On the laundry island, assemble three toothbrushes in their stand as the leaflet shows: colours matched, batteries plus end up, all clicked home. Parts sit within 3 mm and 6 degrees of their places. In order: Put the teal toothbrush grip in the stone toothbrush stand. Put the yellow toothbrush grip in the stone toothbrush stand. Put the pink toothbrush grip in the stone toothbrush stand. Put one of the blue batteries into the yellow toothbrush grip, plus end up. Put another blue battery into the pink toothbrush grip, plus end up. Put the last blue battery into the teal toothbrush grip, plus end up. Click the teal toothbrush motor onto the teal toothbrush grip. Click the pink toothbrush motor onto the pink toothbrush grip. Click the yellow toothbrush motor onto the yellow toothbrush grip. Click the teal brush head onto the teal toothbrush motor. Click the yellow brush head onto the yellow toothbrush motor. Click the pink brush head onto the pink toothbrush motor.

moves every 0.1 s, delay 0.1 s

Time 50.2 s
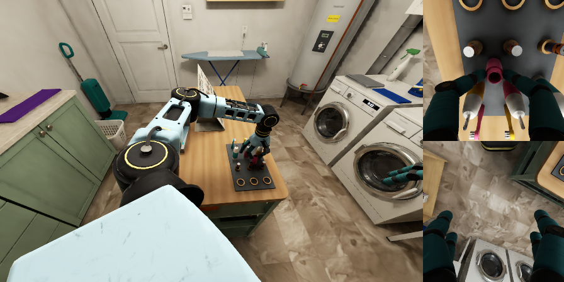C546 R619578280500600500449500586112t519434631i519566631m481566631r481434631e594534208 L553632359500600500400500495021t519520632i519483632m481436631r481563631e477561350 E559545

L493439499500498500500e491480502
L483437501500495500500
L465449504500489500500
L448464506499483501500
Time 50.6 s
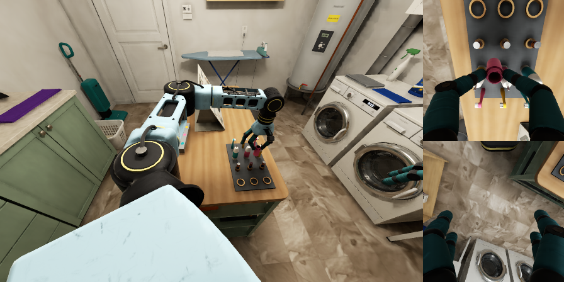C546 R619578280500600500449500586112t519434631i519566631m481566631r481434631e594534208 L550612359501600500400501492021t519520632i519483632m481436631r481563631e471554351 E559545

L435483508499478501500
L429496509499476501500
L428505509500476501500
L428509510500476501500
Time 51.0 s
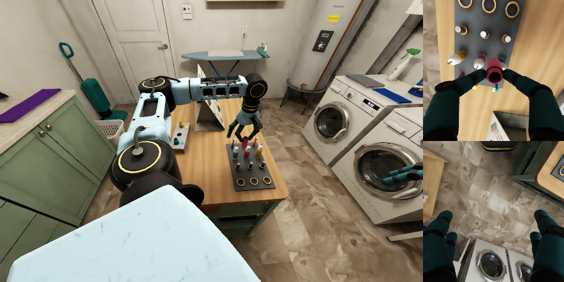C546 R619577280500600500448500586112t519434631i519566631m481566631r481434631e594534208 L530607362501600500405501469021t519520632i519483632m481436631r481563631e451554347 E559545

L430510511499476501500
L430510514499475501500
L432510517499475501500
L434510520500475501500e461500472
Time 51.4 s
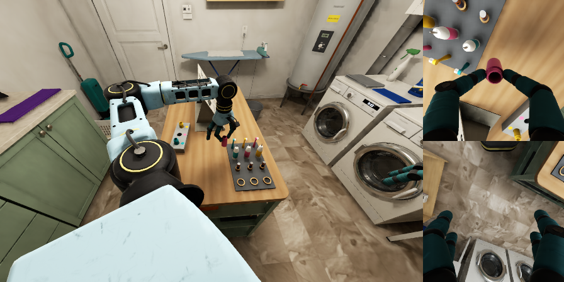C546 R619577280500600500449500586112t519434631i519566631m481566631r481434631e594534208 L507610367501600500417501444021t519520632i519483632m481436631r481563631e433553337 E559545

L436510523500476501500e468501474
L438510526500476501500e474502477
L440510529500476501500
L441511532500476501500
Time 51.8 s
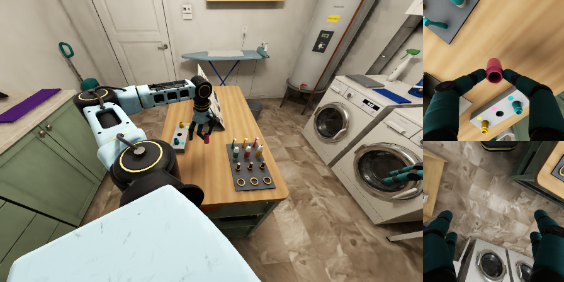C546 R619578280500600500449500586112t519434631i519566631m481566631r481434631e594534208 L486614375501600500436500423021t519520632i519483632m481436631r481563631e423554329 E559545

L443511535500476501500
L444510537501476501500
L445511538501476501500
L447512537501477501500e503502504
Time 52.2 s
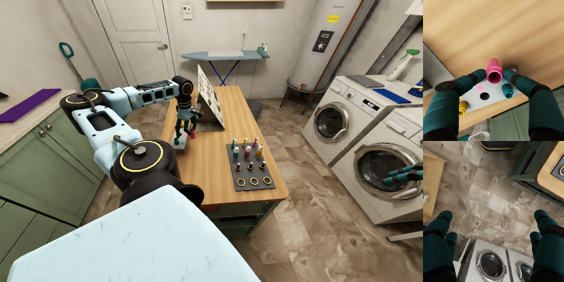C546 R619578280500600500449500586112t519434631i519566631m481566631r481434631e594534208 L467618387501600499459500409021t519520632i519483632m481436631r481563631e421553327 E559545

L452515533501479501500e505504507
L461516528501482501500e508504509
L472517520501487501500e508503509
L483515513502492501500e507502507
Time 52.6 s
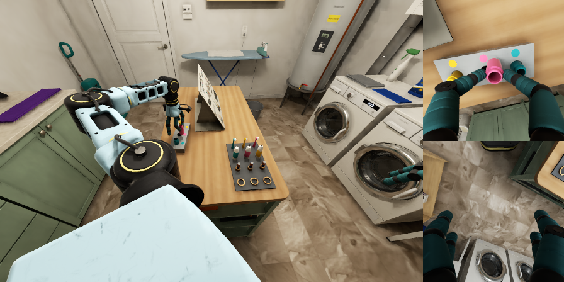C546 R619577280500600500449500586112t519434631i519566631m481566631r481434631e594534208 L452622398501600499482499402021t519520632i519483632m481436631r481563631e424554329 E559545

L492510506
hold
hold
hold
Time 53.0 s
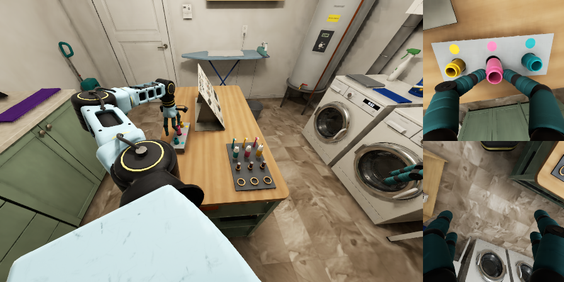C546 R619577280500600500449500586112t519434631i519566631m481566631r481434631e594533208 L449626401500600500487500401021t519520632i519483632m481436631r481563631e424554330 E559545

L500502499499500500500
L500505500
L500508500
L500510500
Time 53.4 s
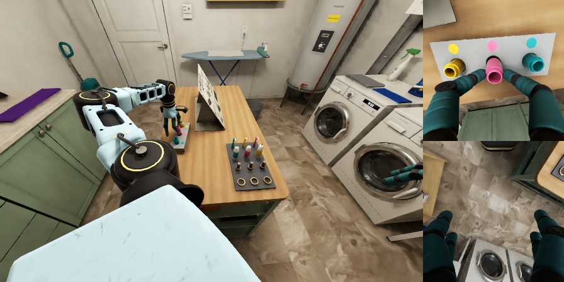C546 R619577280500600500449500586112t519434631i519566631m481566631r481434631e594533208 L449627401500600499487499401021t519520632i519483632m481436631r481563631e425554331 E559545

L500512499
L499513498
L500512498
L500511498500500500500
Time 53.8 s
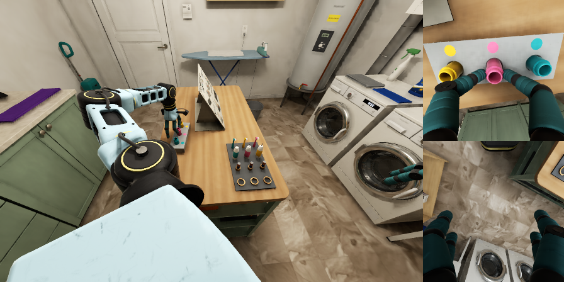C546 R619577280500600500449500586112t519434631i519566631m481566631r481434631e594533208 L449632401500600499487499401021t519520632i519483632m481436631r481563631e426555331 E559545

L500507499
hold
hold
hold
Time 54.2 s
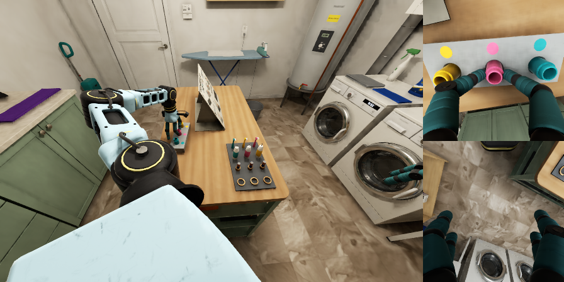C546 R619577280500600500449500586112t519434631i519566631m481566631r481434631e594533209 L449633402500600499487499401021t519520632i519483632m481436631r481563631e427555332 E559545

Lt500500499i500501499
hold
Lt500509499i500495499m500503500r500496500
Lt500509500m500510503r500490503
Lt500511500i500494500m500510503r500490503
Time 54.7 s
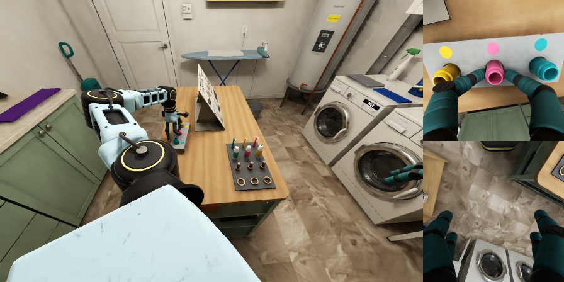C546 R619577280500600500449500586112t519434631i519566631m481566631r481434631e594533208 L449634401500600499487499401031t519527631i519479631m481440632r481559632e427555332 E559545

Lt500504500i500493500m500510502r500490502
Lt500499500m500510502r500490502
Lt500496500i500497500m500510501r500490501
Lm500510501r500490501
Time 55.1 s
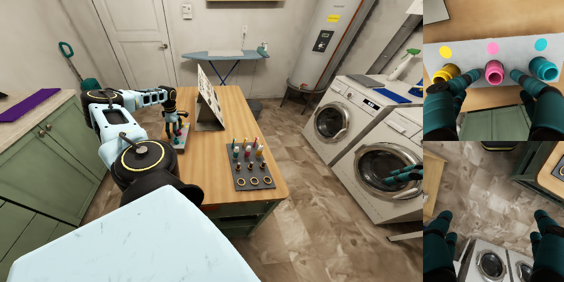C546 R619577280500600500449500586112t519434631i519566631m481566631r481434631e594533208 L449634401500600499487499401040t519529631i519473631m481452634r481548635e427555332 E559545

Lt500498500m500509501r500491501
Lm500508500r500493500
L500499498r500495500
Lm500504499r500496499
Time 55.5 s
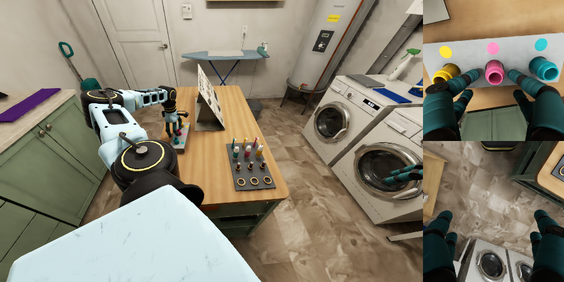C546 R619577280500600500449500586112t519434631i519566631m481566631r481434631e594533208 L449634401500600499487499401038t519527631i519473631m481461635r481539635e427555332 E559545

Lm500504499r500497499
Lm500504499r500497499
Lm500504499r500497499
L500498499m500504499r500496499
L500490498m500504499
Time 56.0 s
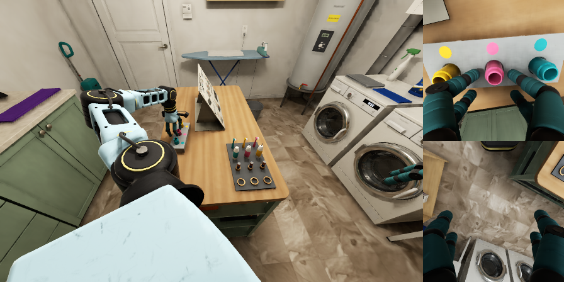C546 R619577280500600500449500586112t519434631i519566631m481566631r481434631e594533208 L449634401500600499487499401038t519527631i519473631m481466633r481534634e427555332 E559545

L503481496500499500500m500504499r500496499
L515476487500496500500
L530475476500493500500m500503499r500497499
L543480465500489500500m500503499r500497499e489498490
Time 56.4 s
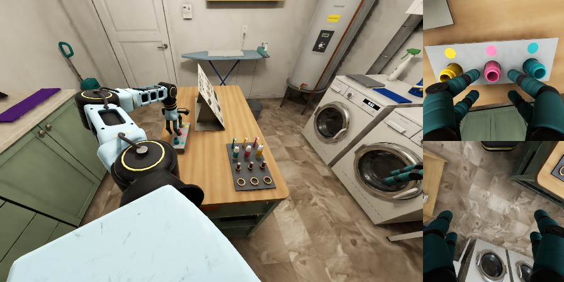C546 R619577280500600500449500586112t519434631i519566631m481566631r481434631e594533208 L453627398500600499491499400038t519527631i519473631m481470632r481530633e425554330 E559545

L551487459500487500500m500503499r500497499e493499493
L556493456500486499500m500502499e497500497
L557497455500485499500r500498499e500500501
L558498455499485499500e505501505
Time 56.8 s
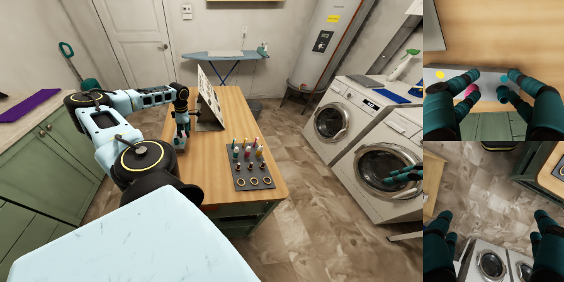C546 R619578280500600500449500586112t519434631i519566631m481566631r481434631e594534208 L470625385500600500506500400038t519527631i519473631m481473631r481527632e422554327 E559545

L558499454499485499500e509502510
L559499454499485499500
L559499454500485499500
L559499454500485500500
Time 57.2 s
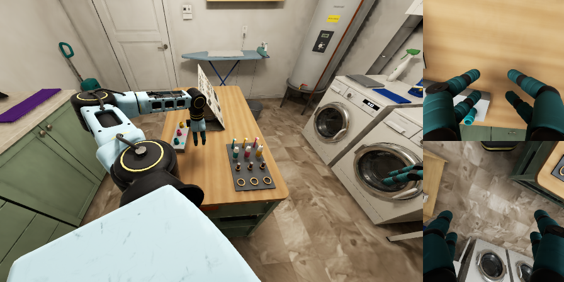C546 R619578280500600500449500586112t519434631i519566631m481566631r481434631e594534208 L490625371500600500523500403038t519527631i519473631m481473631r481526631e426554331 E559545

L558499454500485500500
L558499454500485499500
L558500454499486499500
L558502455500486499500
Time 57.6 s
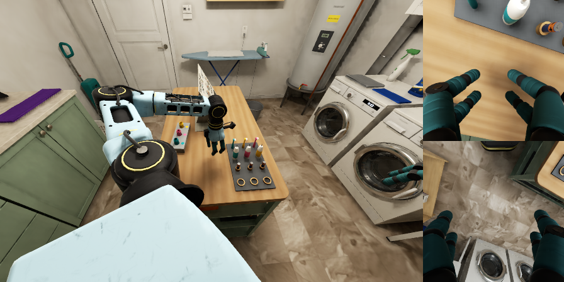C546 R619578280500600500449500586112t519434631i519566631m481566631r481434631e594534208 L509625356499600500539501408038t519527631i519473631m481473631r481526631e436555339 E559545

L556506457500486499500
L547514463500488499500
L535521471499491499500
L520523482
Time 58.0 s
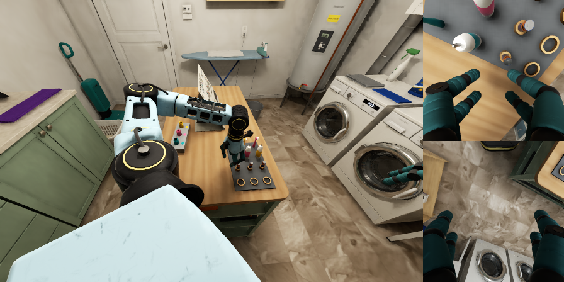C546 R619578280500600500449500586112t519434631i519566631m481566631r481434631e594534208 L525628344499600500552501415038t519527631i519473631m481473631r481526631e450557347 E559545

L509521491
L502514497
hold
hold
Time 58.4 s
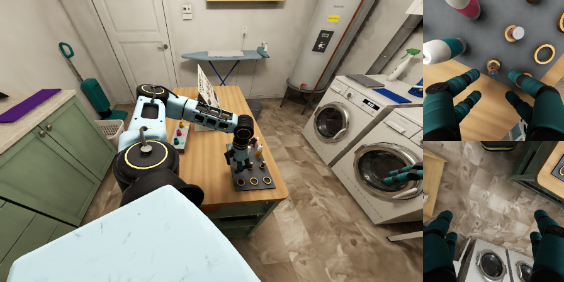C546 R619577280500600500449500586112t519434631i519566631m481566631r481434631e594534208 L528634342500600500553500416038t519527631i519473631m481473631r481526631e454558348 E559545

L500500499501500500500
Le503496502
hold
hold
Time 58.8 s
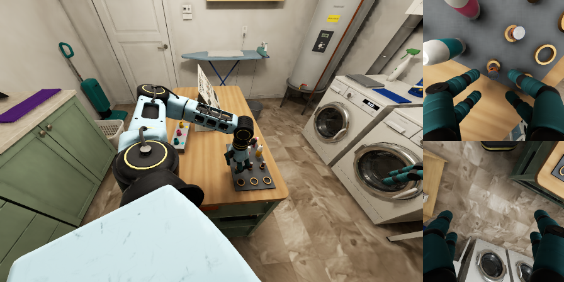C546 R619578280500600500449500586112t519434631i519566631m481566631r481434631e594534208 L528635342500600500554500416038t519527631i519473631m481473631r481526631e454558348 E559545

hold
hold
hold
L500499498500499500500t500488500i500512500m500512500r500488500
hold
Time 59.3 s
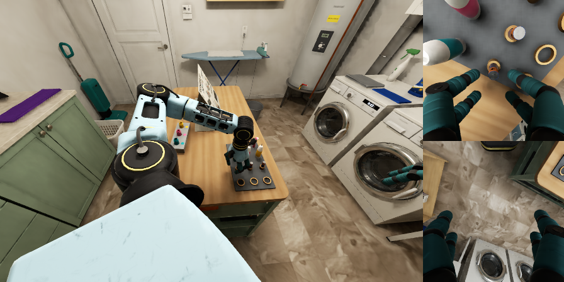C546 R619578280500600500449500586112t519434631i519566631m481566631r481434631e594534208 L528635342500600500554500416033t519525631i519475631m481475631r481524631e454557348 E559545

Lt500488500i500512500m500512500r500488500
L499499499t500498499i500503499m500504499r500497499
L499499499500501500500t500493497i500510496m500511496r500489496
Lt500498499i500502499m500503499r500497499
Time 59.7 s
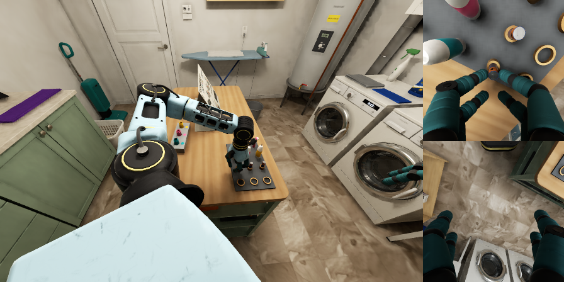C546 R619578280500600500449500586112t519434631i519566631m481566631r481434631e594534208 L528634342500600500554500416012t519514630i519486630m481487630r481513630e454557348 E559545

L499498499t500492498i500511497m500510497r500490497
L500495499t500488495i500518492m500515493r500485493
L500489498t500485493i500523489m500519490r500481490
L497483499500499500500t500486494i500522489m500515492r500485492
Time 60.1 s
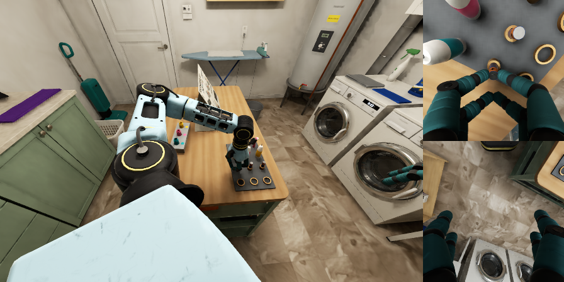C546 R619578280500600500449500586112t519434631i519566631m481566631r481434631e594534208 L528633342500600500553500415008t519512630i519487630m481494628r481505628e454557348 E559545

L482480501500496500500m500515492r500485492
L466479505500492500500i500522489
L450481508500488500500
L440485510500486500500
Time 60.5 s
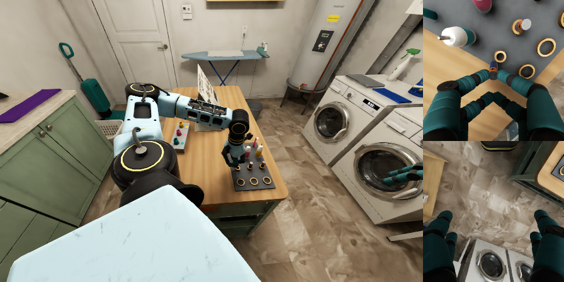C546 R619578280500600500449500586112t519434631i519566631m481566631r481434631e594534208 L519627344500600500559500420008t519512630i519488630m481494628r481505628e443556344 E559545

L436488511500485501500
L435491511500485501500
L436491513500485501500
L437491515500485501500e457497454
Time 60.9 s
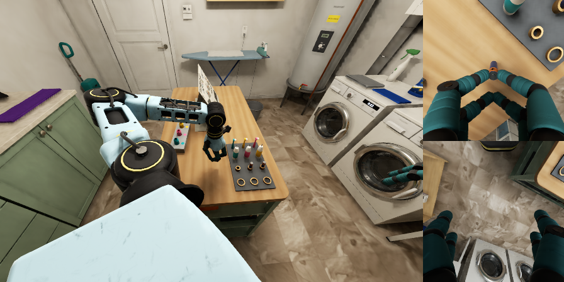C546 R619578280500600500449500586112t519434631i519566631m481566631r481434631e594534208 L498623348501600500572500431008t519512630i519488630m481494628r481505628e425554330 E559545

L438491521500484501500e465499456
L440491526500483501500
L444491533500483501500
L449491539500483501500
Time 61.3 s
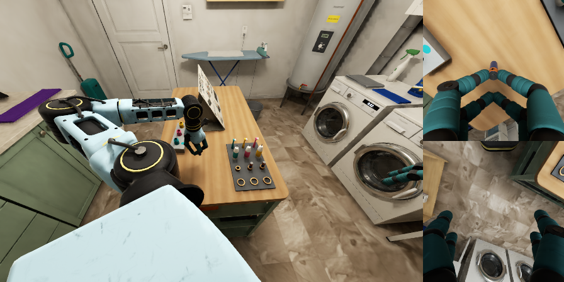C546 R619578280500600500449500586112t519434631i519566631m481566631r481434631e594534209 L479621357500600500584500446008t519512630i519488630m481494628r481505628e414553317 E559545

L456490546500483501500e497502496
L462490551500483501500
L468490556501483501500
L474491559501484500500
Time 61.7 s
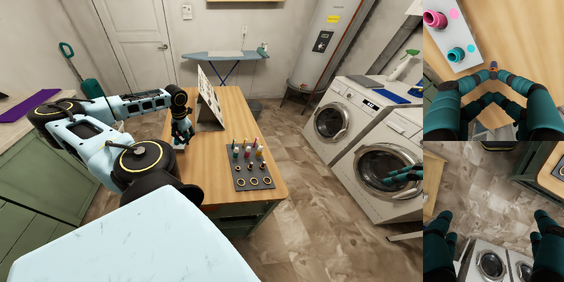C546 R619578280500600500449500586112t519434631i519566631m481566631r481434631e594534208 L466618373500600499593499463008t519512630i519488630m481494628r481505628e414554317 E559545

L478491562501484500500
L482491563501484501500
L484492563501485501500
L485494562502486501500
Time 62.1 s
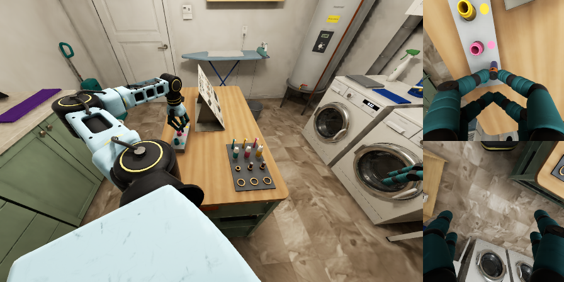C546 R619578280500600500449500586112t519434631i519566631m481566631r481434631e594534208 L459615394500600498598499480008t519512630i519488630m481494628r481505628e422554327 E559545

L487498556502487501500
L489502547502489501500
L492507533502492501500
L495510521502495501500
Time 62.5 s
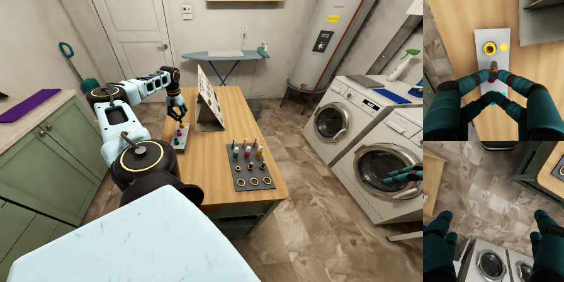C546 R619578280500600500449500586112t519434631i519566631m481566631r481434631e594534208 L455616410501600498600499493008t519512630i519488630m481494628r481505628e433554337 E559545

hold
hold
L500500500
hold
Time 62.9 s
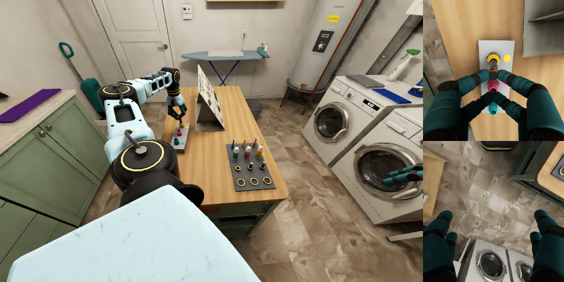C546 R619578280500600500449500586112t519434631i519566631m481566631r481434631e594534208 L454618413500600500600500495008t519512630i519488630m481494628r481505628e436554339 E559545

hold
L500503499
L500506499500500501500
L500509499
L500510499
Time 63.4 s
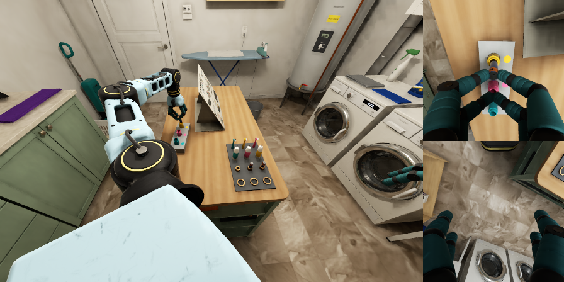C546 R619578280500600500449500586112t519434631i519566631m481566631r481434631e594534208 L454619413499600500600501495008t519512630i519488630m481494628r481505628e436554339 E559545

L500514498
L500517498
L500519498
L500519499
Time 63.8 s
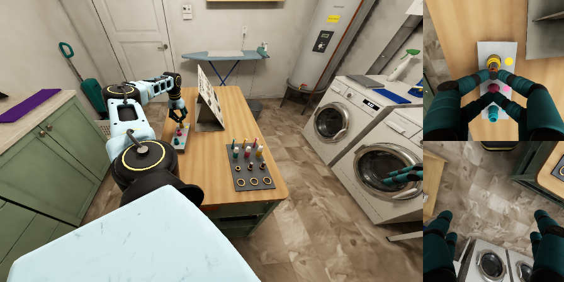C546 R619578280500600500449500586112t519434631i519566631m481566631r481434631e594534208 L454624413499600500600501495008t519512630i519488630m481494628r481505628e437555340 E559545

L499516498
L499512498
L499507498
hold
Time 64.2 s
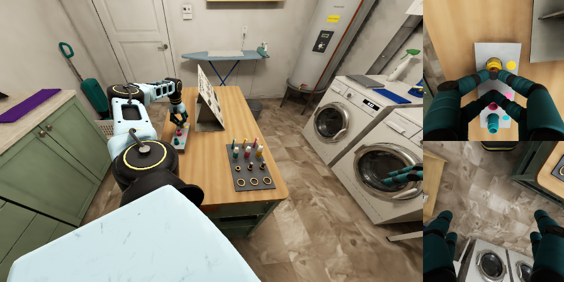C546 R619578280500600500449500586112t519434631i519566631m481566631r481434631e594534208 L454630413499600500600501495008t519512630i519488630m481494628r481505628e438555341 E559545

hold
hold
hold
L500500499500499500500t500493498i500512495m500508497r500492497
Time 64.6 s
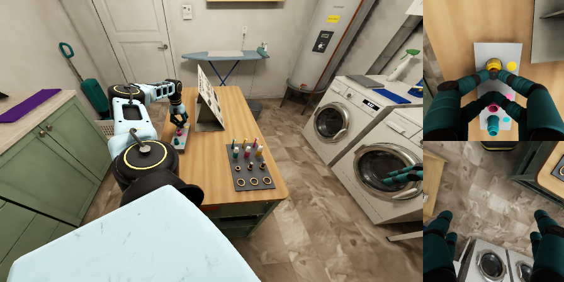C546 R619578280500600500449500586112t519434631i519566631m481566631r481434631e594534208 L454631413499600500600501495008t519512630i519488630m481494628r481505628e438556341 E559545

Lt500500501i500499500m500499500r500499500
L500499499t500502500i500498500m500498500r500502500
L500497498500500500500t500504500i500496500m500496500r500504500
L500491496500501500500t500509500i500492500m500490501r500511501
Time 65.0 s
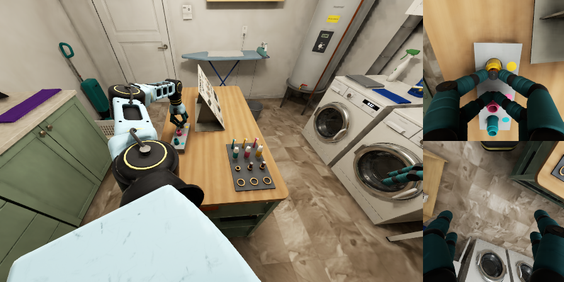C546 R619578280500600500449500586112t519434631i519566631m481566631r481434631e594534208 L454630414499600500600501496013t519514630i519485630m481492628r481508628e439556341 E559545

L502484492500502500500t500510500i500491500m500488502r500513502
L508480478500505500500t500506501i500494501m500489502r500511502e479498485
L514480462500508500500r500508502e468498477
L519485448500511500500m500496501e463498471
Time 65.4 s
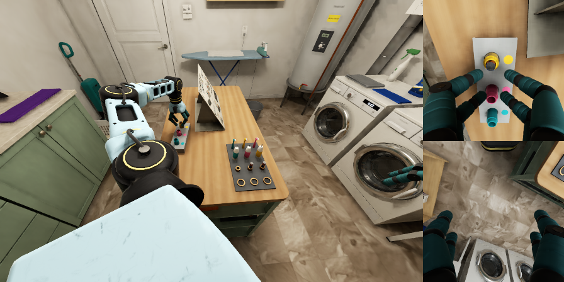C546 R619577280500600500449500586112t519434631i519566631m481566631r481434631e594534208 L456625408499600500600501491030t519523631i519477631m481480630r481520630e432554336 E559545

L522490440500513499500m500497501e466498470
L524496437499514499500
L525499436499514499500r500501500
L526500436498514499500
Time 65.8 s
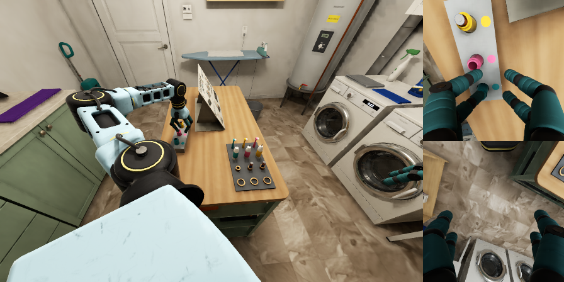C546 R619578280500600500449500586112t519434631i519566631m481566631r481434631e594534208 L464623389499600501597502477030t519523631i519477631m481477631r481522631e421553326 E559545

L528500437498515499500
L532500439498515499500e489500486
L536501442499515500500
L541501447499516500500
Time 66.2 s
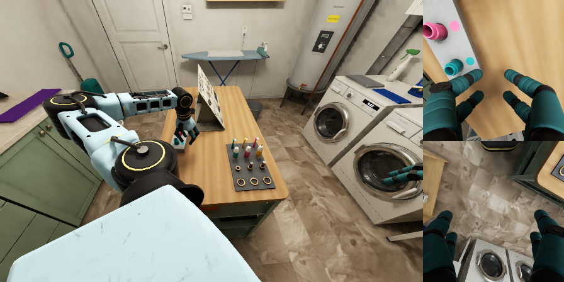C546 R619578280500600500449500586112t519434631i519566631m481566631r481434631e594534208 L474623369499600501592501461030t519523631i519477631m481477631r481523631e417553321 E559545

L546501451499516500500
L551501457498516499500
L555501462498516499500
L559501469499516499500
